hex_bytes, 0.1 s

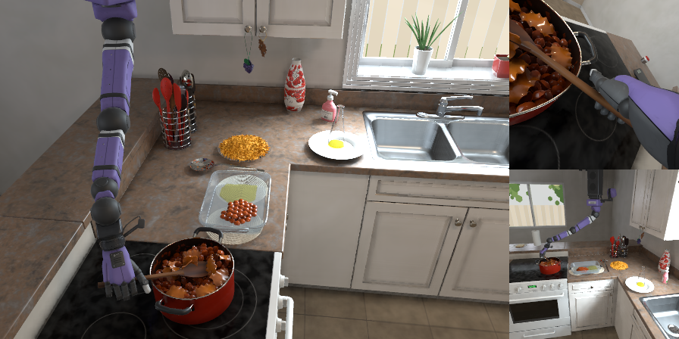R -357 939 804, -8 100 6, 41 9 -91, 0, tips 60 97 79, 22 49 89, 5 49 92, -12 48 90, -29 48 84. Base. Camera 1032, 0 55 83, 100 0 0

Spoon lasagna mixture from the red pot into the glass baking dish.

80C7EB80A7EF83D806FFF800800800800800800800800800800800800800800800800800800
